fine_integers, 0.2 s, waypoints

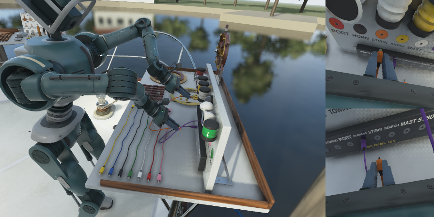R 537 -1 950, 81 -1 -59, 0 -100 1, 13. L 578 117 1064, 81 -1 -59, -1 -100 0, 13. Base. Camera 516 -734 1494, -6 85 -52, 99 10 6
53739,-136,95029,27953,0,14155,1265,57765,11739,106426,27932,-187,14276,1269,0,0,0

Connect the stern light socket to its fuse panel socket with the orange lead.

57363,-506,94446,27950,-79,14200,0,59809,11684,105399,27918,-105,14296,0,-64,12,0
